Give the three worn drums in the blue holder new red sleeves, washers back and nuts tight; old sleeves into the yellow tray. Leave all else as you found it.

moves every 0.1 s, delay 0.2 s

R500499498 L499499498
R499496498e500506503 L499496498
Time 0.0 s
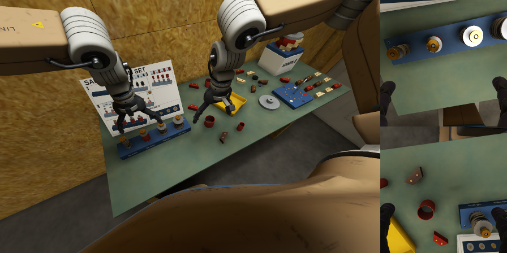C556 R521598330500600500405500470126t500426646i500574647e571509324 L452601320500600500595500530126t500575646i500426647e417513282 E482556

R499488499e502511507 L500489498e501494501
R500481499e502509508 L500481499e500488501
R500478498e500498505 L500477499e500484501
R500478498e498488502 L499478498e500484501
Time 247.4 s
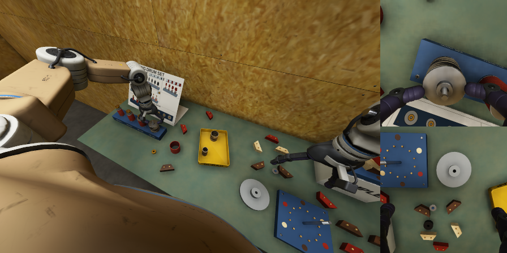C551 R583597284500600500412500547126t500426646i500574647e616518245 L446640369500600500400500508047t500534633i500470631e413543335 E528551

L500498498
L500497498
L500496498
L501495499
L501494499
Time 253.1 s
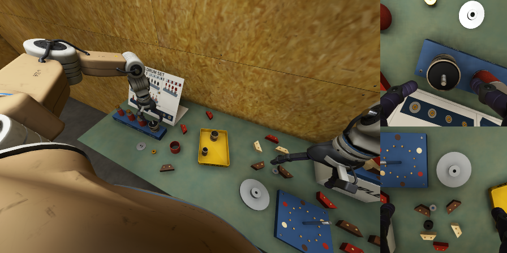C551 R583597284500600500412500547126t500426646i500574647e616518245 L446634369500600499400500508069t500543644i500457645e412539335 E528551

L500515498
L500507498
L500501499
hold
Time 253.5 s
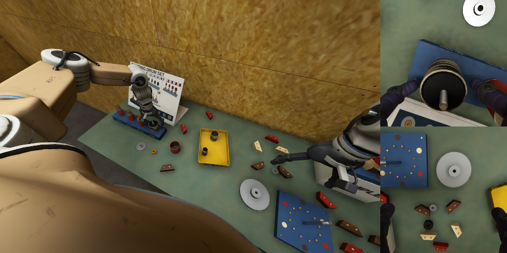C551 R583597284500600500412500547126t500426646i500574647e616518245 L446644368500600499400500508069t500543644i500457645e414545335 E528551

Lt500498497i500505494
Lt500495493i500505493
Lt500495493i500504493
Lt500496494i500504493
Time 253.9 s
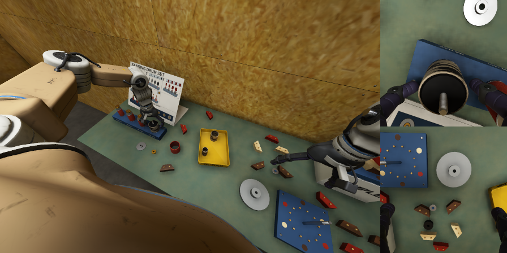C551 R583597284500600500412500547126t500426646i500574647e616518245 L445645369500600500400500508064t500541642i500461642e414545335 E528551

Li500505493
Lt500498498i500505495
Lt500499498i500499500
Lt500498498i500501500
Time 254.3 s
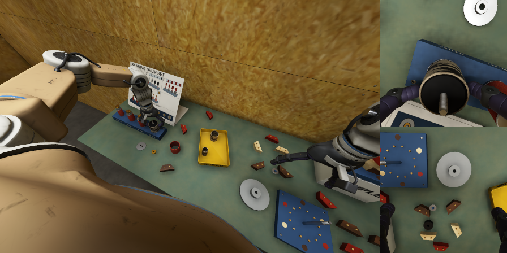C551 R583597284500600500412500547126t500426646i500574647e616518245 L446645369500600500400500508053t500536635i500466633e414545335 E528551

Lt500499503i500505499
Lt500497503i500510497
Lt500494502i500512496
L500498498i500510497
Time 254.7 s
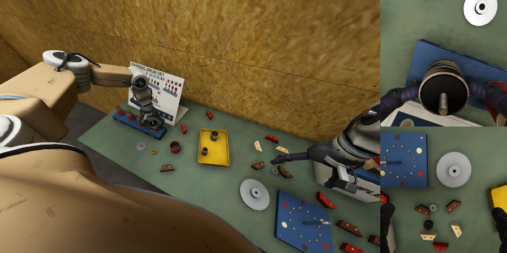C551 R583597284500600500412500547126t500426646i500574647e616518245 L446645369500600500400500508052t500536636i500467632e414545335 E528551

Lt500492496i500511495
hold
Li500511496
hold
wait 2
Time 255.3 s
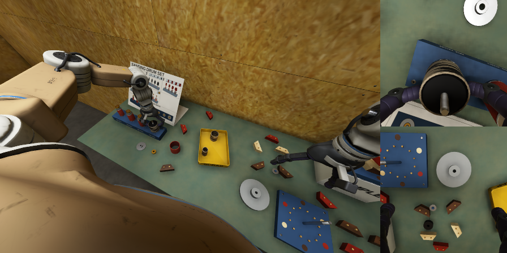C551 R583597284500600500412500547126t500426646i500574647e616518245 L446645369500600500400500508049t500534635i500468631e414545335 E528551

L500497498
hold
hold
L500488498
L500478498
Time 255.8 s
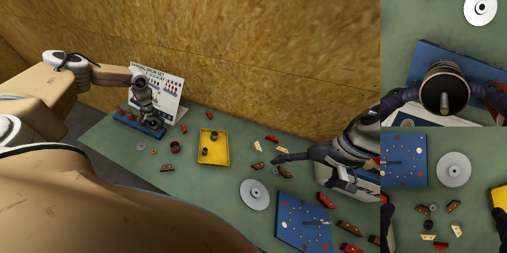C551 R583597284500600500412500547126t500426646i500574647e616518245 L446645368500600500400500508050t500534635i500468631e414545335 E528551

L500473498
L500473498
L501471498i500510497
L502469498e500482501
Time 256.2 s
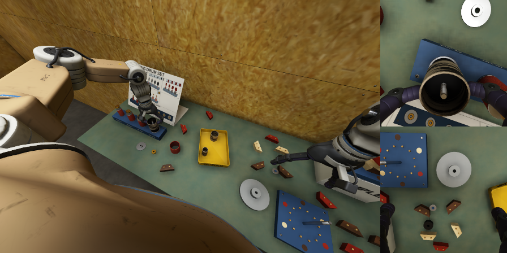C551 R583597284500600500412500547126t500426646i500574647e616518245 L445638368500600500400500508050t500534635i500468631e412541335 E528551

L504468497e501480501
L509473494500499500500e505484501
L522482488500497500500e513487504
L533492481499497501500e521489507
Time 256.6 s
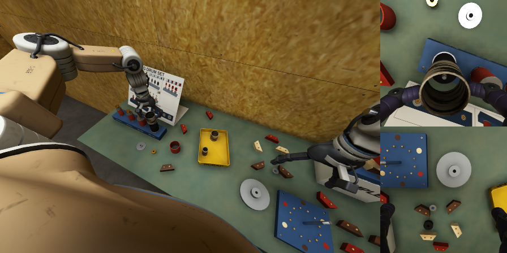C551 R583597284500600500412500547126t500426646i500574647e616517245 L446625368500600500400500508050t500535635i500468631e410534334 E528551

L543496476499496501500e528493509
L549498473500496500500e533498509
L550499473500496500500
L549499473499496500500e541497507
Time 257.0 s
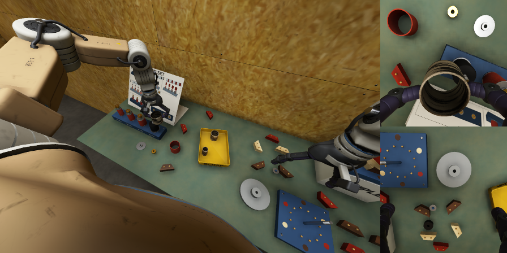C551 R583596284500600500412500547126t500426646i500574647e616517245 L459620362500600500400500503050t500535635i500468631e417529336 E528551

L549498473500496499500e544495504
L550498473500496499500e545499502
L549499472500496499500e547502499
L549498473500496499500
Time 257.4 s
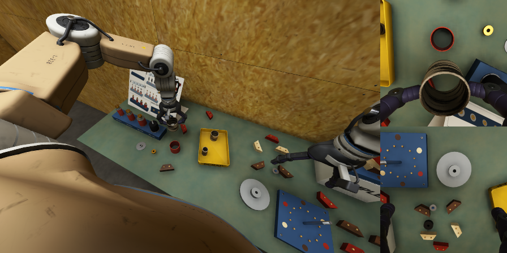C551 R583596284500600500412500547126t500426646i500574647e616517245 L477621352499600500400499498050t500535635i500468631e433528339 E528551

L548499473500495500500e547500493
L549498473499495500500e551498488
L548498474500496499500e547498485
L547499474500497499500
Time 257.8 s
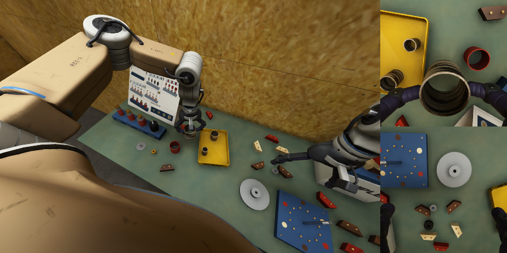C551 R583597284500600500412500547126t500426646i500574647e616517245 L501621339500600500400500490050t500535635i500468631e453528337 E528551

L542499477500497499500
L534498481500497499500
L525498485500497499500
L517499489
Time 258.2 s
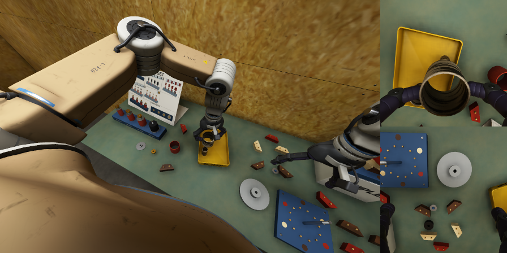C551 R583597284500600500412500547126t500426646i500574647e616517245 L521621329500600500401500485050t500535635i500468631e472528330 E528551

L507499495
hold
hold
hold
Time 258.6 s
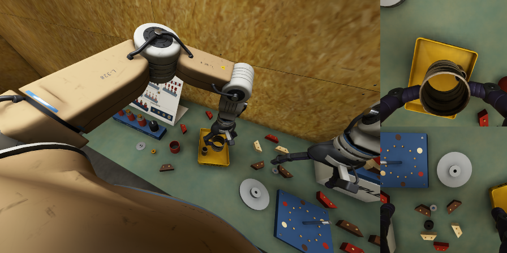C551 R583597284500600500412500547126t500426646i500574647e616517245 L529621325500600499402500482050t500534635i500468631e480530325 E528551

hold
L498499500
L497499501
hold
hold
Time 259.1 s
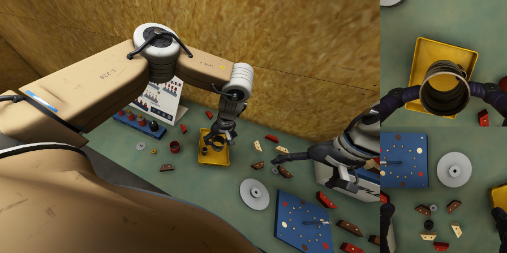C551 R583597284500600500412500547126t500426646i500574647e616517245 L530621325500600500402500482050t500535635i500468631e480530326 E528551

L498499499
hold
L499501499
L501506499
L503515498
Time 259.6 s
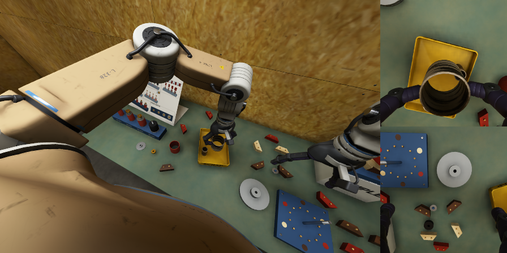C551 R583597284500600500412500547126t500426646i500574647e616517245 L529621325500600500402500482050t500535635i500468631e479530326 E528551

L502529498501500500500
L500541499
L499546499
L498546499e509532490
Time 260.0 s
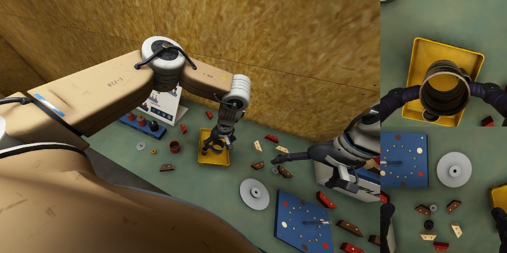C551 R583597284500600500412500547126t500426646i500574647e616517245 L531631325500600500402500482050t500534635i500468631e482535324 E528551

L498538499e509524489
L498528499e505520491
L498518499
L498512499
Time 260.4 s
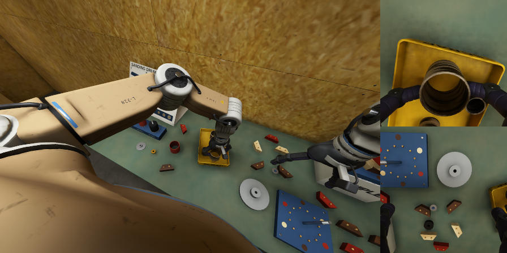C551 R583597284500600500412500547126t500426646i500574647e616518245 L531649325500600500402500482050t500535635i500468631e485548320 E528551

L498505500
hold
hold
Lt500492497i500509498
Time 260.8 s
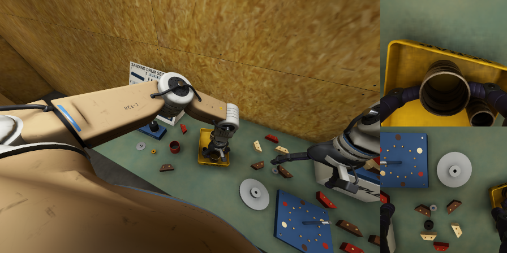C551 R583597284500600500412500547126t500426646i500574647e616517245 L530654325500600500402500482050t500534635i500468631e486552319 E528551

Lt500497499i500504499
Lt500500501i500500501
Lt500503504i500498504
Lt500504506i500496507
Lt500507509i500491512
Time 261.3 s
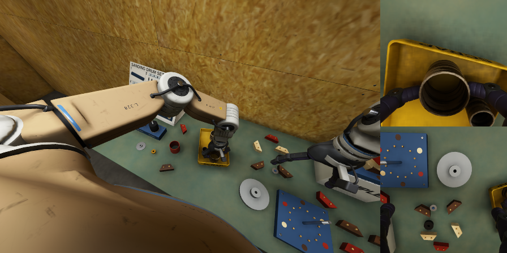C551 R583597284500600500412500547126t500426646i500574647e616517245 L530654325500600500402500482051t500535635i500467632e486552319 E528551

Lt500505506
Lt500502502i500496505
hold
hold
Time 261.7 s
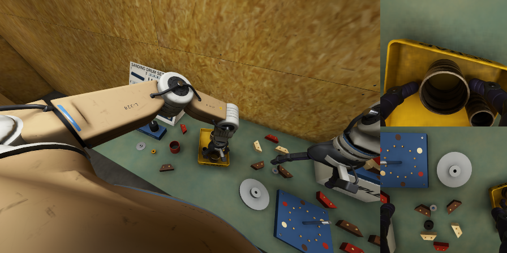C551 R583597284500600500412500547126t500426646i500574647e616517245 L530654325500600500402500482068t500542644i500458644e486552319 E528551

hold
Lt500501500
hold
L499492499
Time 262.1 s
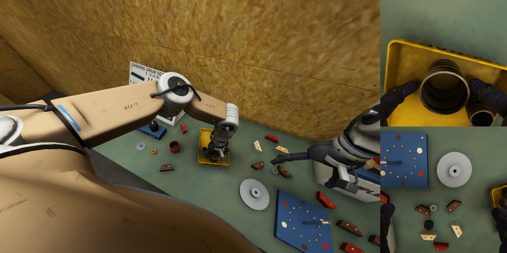C551 R583597284500600500412500547126t500426646i500574647e616517245 L530654325500600500402500482068t500542644i500457645e486552319 E528551

L499481499
L498468499
L497457499
L493453501
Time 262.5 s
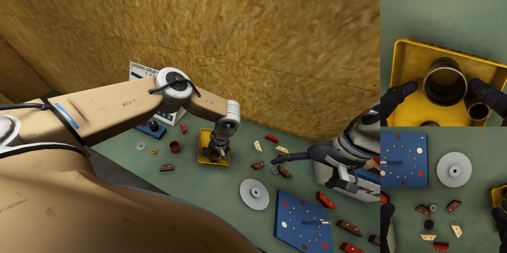C551 R583597284500600500412500547126t500426646i500574647e616517245 L531649325500600501402500482068t500543644i500458645e485550320 E528551

L486455502e486469514
L475464505e477472517
L464475508
L455485511
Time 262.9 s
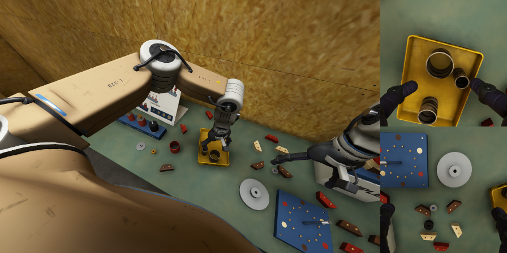C551 R583597284500600500412500547126t500426646i500574647e616517245 L528632325501600501402501482068t500543644i500458645e479537326 E528551

L450493513
L448498513
L448499512e455496513
L449500512499500501500e456496509
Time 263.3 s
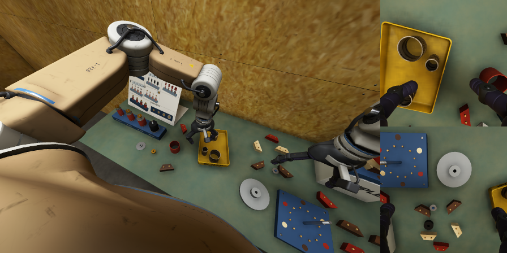C551 R583596284500600500412500547126t500426646i500574647e616517245 L508625331501600501402501482068t500543644i500458645e463530335 E528551

L450501512e455498506
L455506511e461504503
L462514509e470508501
L474523505
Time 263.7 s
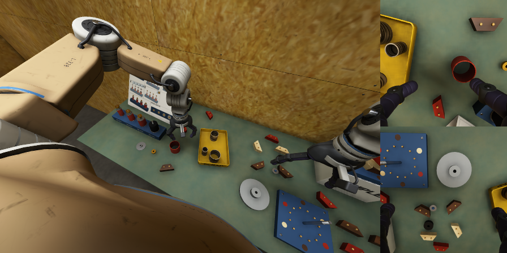C551 R583597284500600500412500547126t500426646i500574647e616517245 L487626337501600500402501482068t500543644i500458645e442529339 E528551

L485528503
L493526501
L498520499
L500511498
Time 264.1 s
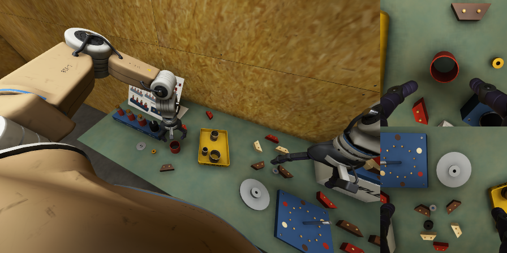C551 R583597284500600500412500547126t500426646i500574647e616517245 L478635339500600500402500482068t500543644i500458645e433535340 E528551

L500503498
hold
hold
hold
hold
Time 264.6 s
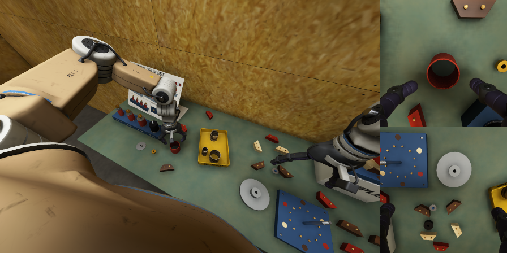C551 R583597284500600500412500547126t500426646i500574647e616517245 L477641339500600500402500482068t500543644i500458645e434539340 E528551

L501498498
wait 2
L500500499
L500507499
L500514498
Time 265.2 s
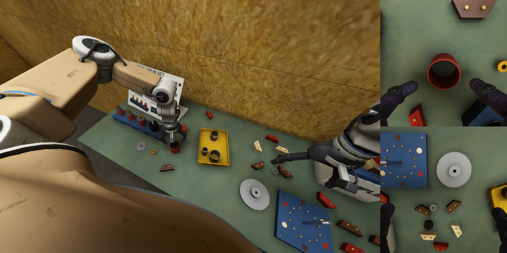C551 R583597284500600500412500547126t500426646i500574647e616517245 L478641339500600500402500482068t500543644i500458645e434539340 E528551

L499517498
L499516499
L499515499
L500514499
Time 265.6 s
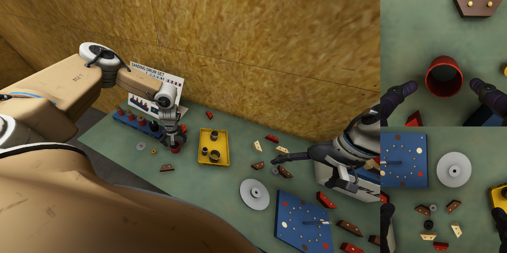C551 R583597284500600500412500547126t500426646i500574647e616517245 L478647339500600500402500482068t500543644i500458645e435543339 E528551

L500513498
L499510498
L500505499
hold
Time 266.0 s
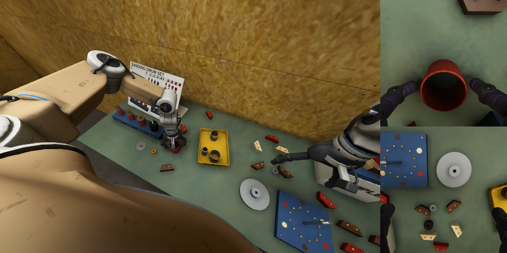C551 R583597284500600500412500547126t500426646i500574647e616517245 L477653339500600500402500482068t500543644i500458645e436547339 E528551

hold
Lt500497496i500505493
Lt500495493
Lt500495493i500504493
Lt500497495i500504493
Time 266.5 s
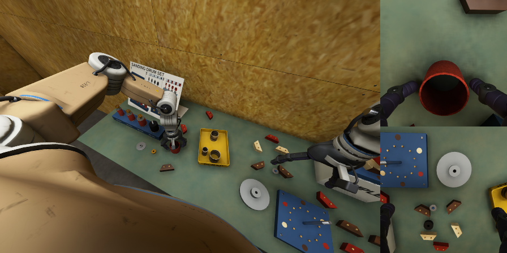C551 R583597284500600500412500547126t500426646i500574647e616517245 L478655339500600500402500482066t500542643i500459643e437548339 E528551

Lt500498497i500504493
Lt500499498i500505495
Lt500498497i500505497
Lt500499503i500503501
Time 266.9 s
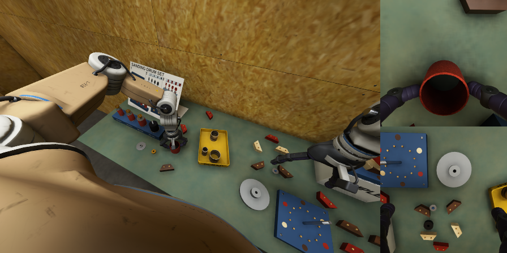C551 R583597284500600500412500547126t500426646i500574647e616517245 L478654339500600500402500482054t500536636i500466634e437548339 E528551

Lt500496504i500506500
Lt500493503i500509499
Lt500493500
Lt500492495i500509495
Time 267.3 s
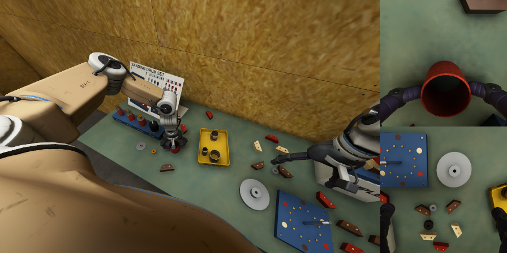C551 R583597284500600500412500547126t500426646i500574647e616517245 L478654339500600500402500482051t500537637i500469632e437548339 E528551

Lt500492495i500509496
hold
Li500508498
L500497499
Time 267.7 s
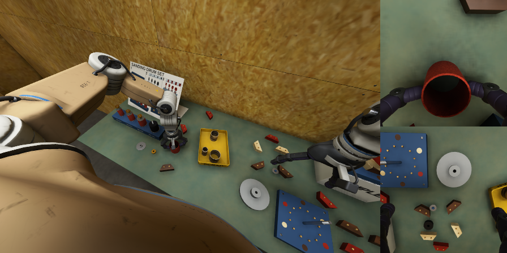C551 R583597284500600500412500547126t500426646i500574647e616517245 L478654339500600500402500482048t500535637i500470631e437548339 E528551

L500490499
L499480499e499486502
L499469499e497479502
L500459499e495474502
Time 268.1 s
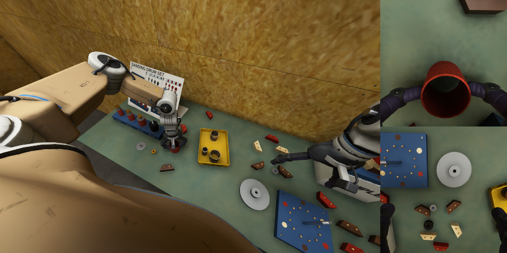C551 R583597284500600500412500547126t500426646i500574647e616517245 L478653339500600500402500482048t500535635i500470631e436547339 E528551

L500453499e493470502
L497452500
L493455505
L486465511
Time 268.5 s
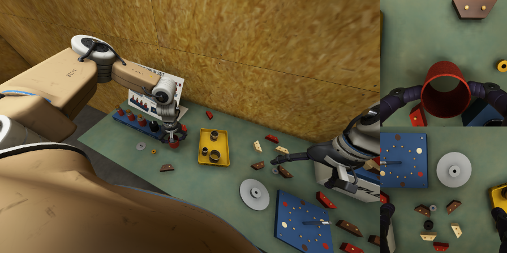C551 R583597284500600500412500547126t500426646i500574647e616518245 L477637339500600500402501482048t500535635i500470631e433537340 E528551

L477477520
L469486528
L465493531
L463497533e478497494
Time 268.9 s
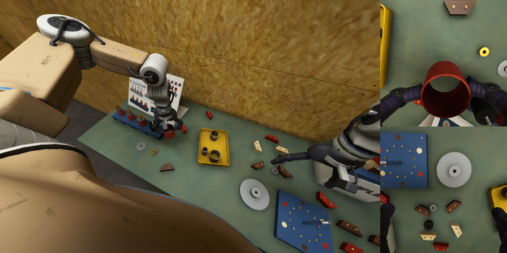C551 R583597284500600500412500547126t500426646i500574647e616518245 L472623344500600500402500482048t500535635i500470631e424528338 E528551

L463499532e484498495
L467498529
L472498525
L478499519
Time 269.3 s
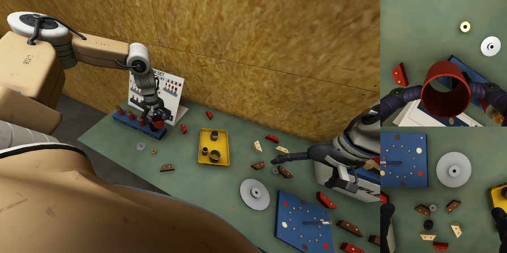C551 R583597284500600500412500547126t500426646i500574647e616517245 L458621357501600499402501482048t500535635i500470631e414527335 E528551

L485501513
L491503507
L496501502
L499499499
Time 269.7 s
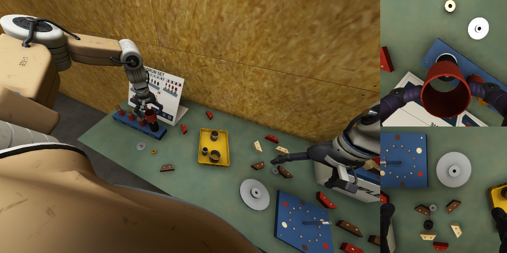C551 R583597284500600500412500547126t500426646i500574647e617518245 L447622368501600499402500482048t500535635i500470631e411528334 E528551

hold
hold
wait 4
L501508498
L501517498
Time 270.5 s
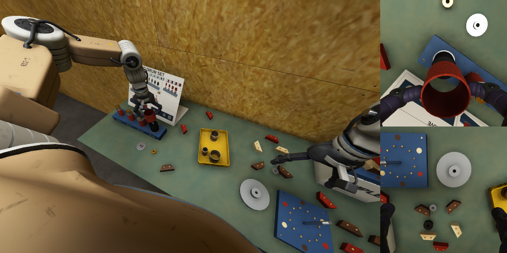C551 R583597284500600500412500547126t500426646i500574647e616518245 L446623369500600500402500482048t500535635i500470631e411528334 E528551

L501520499
L500517499
L500512498
L501508498
